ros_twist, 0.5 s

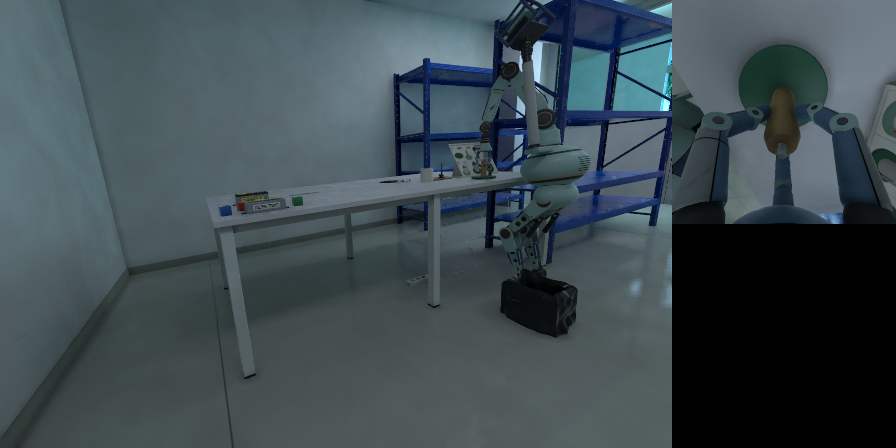R 258 146 846, 0 0 -100, 78 -63 0, 30, tips 0 -25 146, 19 10 146, -20 10 146. Base. Camera -1103 1966 947, 88 -41 -22, -44 -90 -7

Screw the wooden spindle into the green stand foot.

twist: {linear: {x: 0.001, y: -0.001, z: -0.002}, angular: {x: -0.01, y: 0.01, z: -2.02}}
gripper: {position: 0.015}
thumb: {thumb_x: 0.000, thumb_y: 0.000, thumb_z: -0.001}
index: {index_x: 0.000, index_y: 0.000, index_z: 0.000}
middle: {middle_x: 0.000, middle_y: 0.000, middle_z: 0.000}
cmd_vel: {linear: {x: 0.000, y: 0.000}, angular: {z: 0.000}}
